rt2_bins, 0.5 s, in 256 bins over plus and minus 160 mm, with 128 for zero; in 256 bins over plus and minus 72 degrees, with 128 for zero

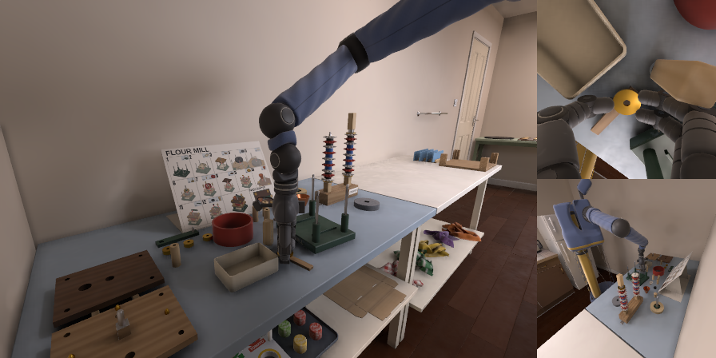R 446 -565 9, -1 1 -100, -30 -95 0, 33, tips 0 -30 158, 15 26 159, -15 25 160. Base. Camera 608 9 376, -19 -95 -25, -98 20 -1

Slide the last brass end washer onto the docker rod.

0 128 128 130 128 128 128 227 128 129 128 128 126 127 128 126 128 128 128 128
